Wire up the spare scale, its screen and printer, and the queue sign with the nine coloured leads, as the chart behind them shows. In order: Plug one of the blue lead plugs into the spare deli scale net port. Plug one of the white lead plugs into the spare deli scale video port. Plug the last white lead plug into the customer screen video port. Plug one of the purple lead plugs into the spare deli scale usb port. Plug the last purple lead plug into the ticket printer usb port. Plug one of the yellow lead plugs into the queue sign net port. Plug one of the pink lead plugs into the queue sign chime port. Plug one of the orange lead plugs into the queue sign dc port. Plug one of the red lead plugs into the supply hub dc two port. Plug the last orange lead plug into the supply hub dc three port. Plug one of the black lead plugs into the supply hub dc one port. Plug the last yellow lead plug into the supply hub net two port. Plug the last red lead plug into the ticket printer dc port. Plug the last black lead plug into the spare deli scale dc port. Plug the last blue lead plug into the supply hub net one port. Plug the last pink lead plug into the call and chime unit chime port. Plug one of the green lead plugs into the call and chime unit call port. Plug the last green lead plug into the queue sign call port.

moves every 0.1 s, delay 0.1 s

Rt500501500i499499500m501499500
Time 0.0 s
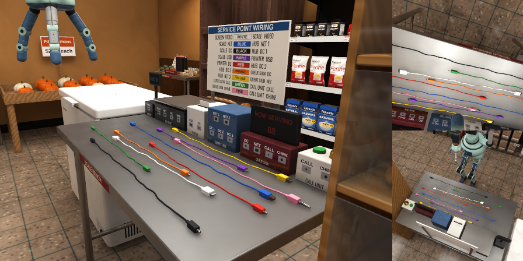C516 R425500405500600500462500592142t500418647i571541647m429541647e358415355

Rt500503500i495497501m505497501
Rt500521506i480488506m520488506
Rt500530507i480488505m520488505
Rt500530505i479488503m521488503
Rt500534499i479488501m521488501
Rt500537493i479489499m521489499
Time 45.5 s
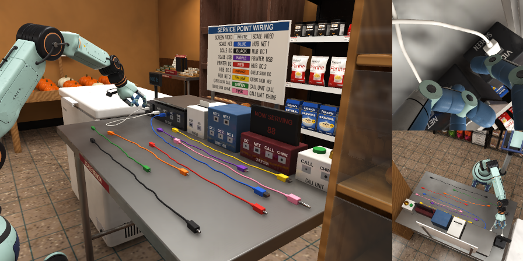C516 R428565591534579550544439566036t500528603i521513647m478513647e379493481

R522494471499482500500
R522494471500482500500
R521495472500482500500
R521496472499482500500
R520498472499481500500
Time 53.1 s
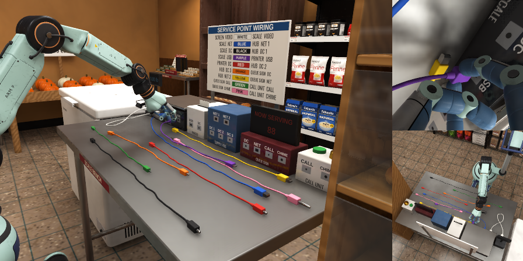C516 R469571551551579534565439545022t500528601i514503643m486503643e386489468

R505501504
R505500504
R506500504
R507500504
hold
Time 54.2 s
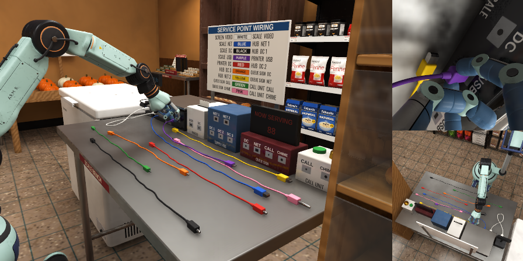C516 R473571554551579534565439545021t500528601i513499641m486499641e389492471

R509501506501499499500
R507502505
hold
R505502503500500500500
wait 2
R502502502
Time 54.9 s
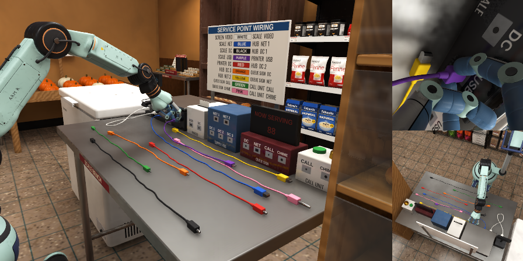C516 R474571555551579535564439546022t500528601i513497640m486497640e390493472

R500502500
R498502499
R497501498
hold
R500501500
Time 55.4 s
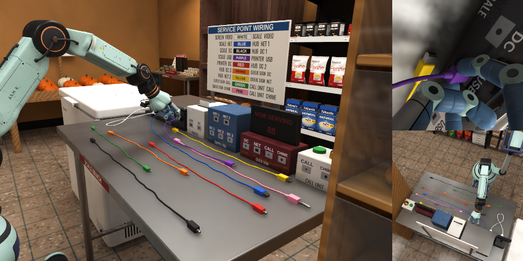C516 R473571554551579535564438545022t500528601i514501642m486501642e389492471

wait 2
Rt500500501i508505498m492505498
Rt500500502
R500500500i508504498m492504498
Ri511507501m489507501
Ri505506504m496506504
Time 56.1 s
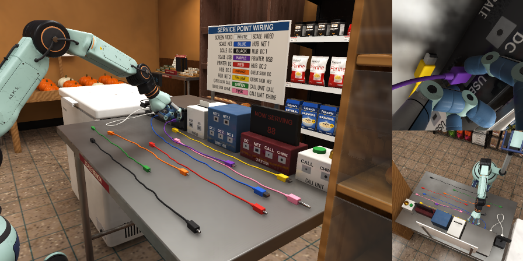C516 R473571554551579535564438546033t500528602i521506640m478506640e389492471

Rt500500498i499504504m502504504
Ri495502503m505501503
Ri497501503m504501503
hold
Rt500500501
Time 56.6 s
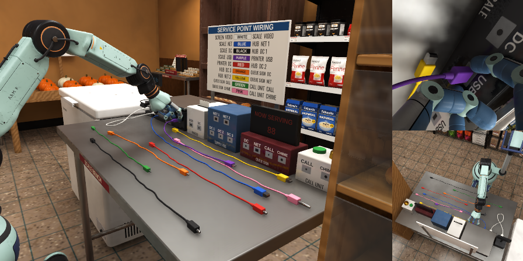C516 R473571554551579535564438546036t500528601i522512645m478512646e389491471

hold
Rt500500502i499501501
R499499498t500500501
R491493489500502500500
R484487478500505500500
R486486465500510500500
R495489457499516501500
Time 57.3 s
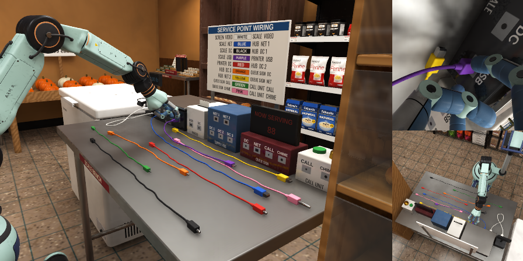C516 R470568549552579533566438543036t500528602i521513647m479512646e385488466

R508490456499519501500
R519490458500519501500
R526490458500519501500
R528490459499519501500
R529493459499519500500
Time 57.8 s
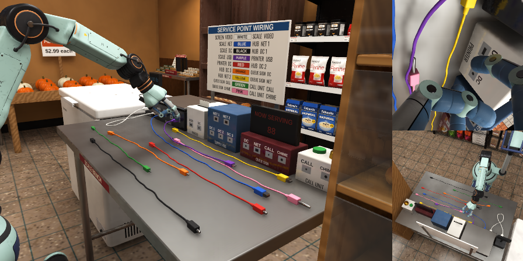C516 R475563525559579515577439519036t500528602i521513647m479512646e380483458

R529496458499519500500
R529498458499519500500
R530499458500519500500
R530500459500519500500
R530501458499519500500
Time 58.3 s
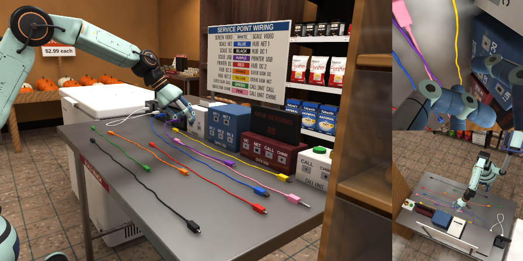C516 R491560501560580493579440491036t500528602i521513647m479512646e386485458

R530501458499519500500
R529502459500518500500
R529505459500518500500
R529508459500519500500
R529511459500519500500
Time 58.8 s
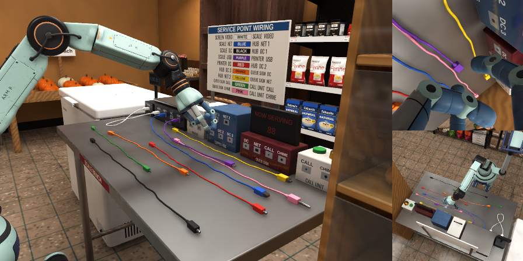C516 R507561477553581473572441464036t500528602i521513647m479512646e398492459

R527514462500518500500
R518520475499516500500
R510524487499513500500
R504516496499507499500
hold
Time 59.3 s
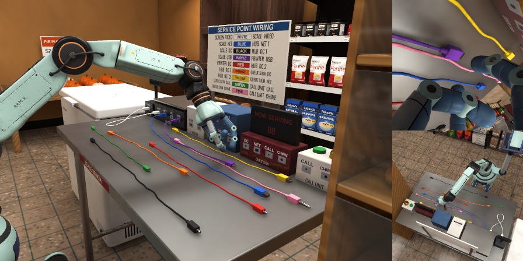C516 R519571461541581458557442443036t500528602i521513647m479512646e413504459

R499500500500501500500
hold
hold
R501509499
R503518498500501500500
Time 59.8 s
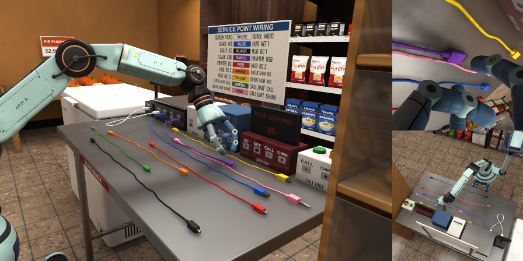C516 R519572460540581457556441441036t500528602i521513647m479512646e413505459

R503520498
R501516499
R500509500
R499503500
hold
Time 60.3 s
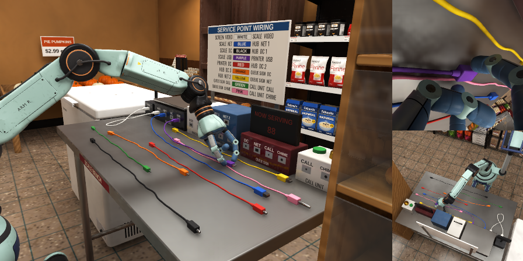C516 R520580460540581457555441441036t500528602i521513647m479512646e416508460

hold
Ri492495500m509495501
Ri484491493m516491493
Ri483490491m517490491
Ri483490490m517491490
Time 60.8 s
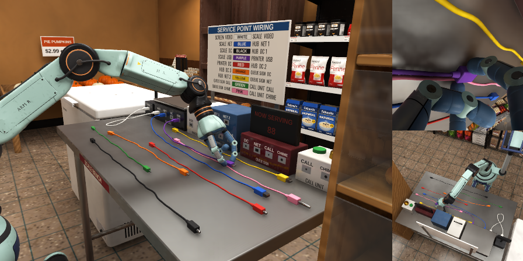C516 R520580460540581457555441441026t500528602i515509646m485508646e415508460

Ri482493489m518494489
Ri481496489m520497489
Ri481497490
hold
hold
R495489503500499500500
